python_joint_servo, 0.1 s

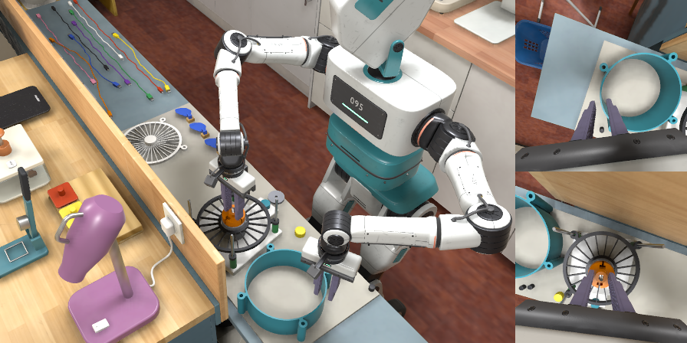R joints 109 15 -116 80 -67 74 -132, 508 -65 124, 0 0 -100, 18 -98 0, 34. L joints 107 53 -111 101 -81 81 -107, 466 279 119, 0 0 -100, 47 -88 0, 26. Torso joints 342. Base. Camera 1010 739 1272, -41 -56 -72, -81 58 1
right.servo_j([1.908, 0.254, -2.022, 1.405, -1.173, 1.290, -2.306])
right.gripper.move(0.034)
left.servo_j([1.876, 0.926, -1.937, 1.766, -1.413, 1.419, -1.863])
left.gripper.move(0.026)
torso.move(0.342)
base.move(0.000, 0.000, 0.000)

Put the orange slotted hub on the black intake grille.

right.servo_j([1.909, 0.254, -2.022, 1.405, -1.172, 1.292, -2.306])
right.gripper.move(0.039)
